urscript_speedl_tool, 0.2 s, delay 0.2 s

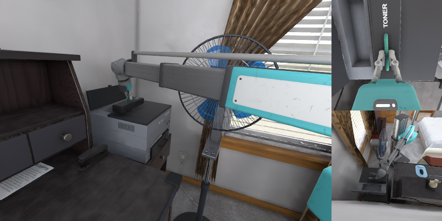R -197 226 876, 15 90 41, 94 0 -34, 7. Camera 437, 2 31 95, 100 -7 0

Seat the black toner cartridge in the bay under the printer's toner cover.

speedl(in_tool([0.084, -0.144, 0.042, 0.00, 0.00, 0.00]), a=5)
rq_move(255)
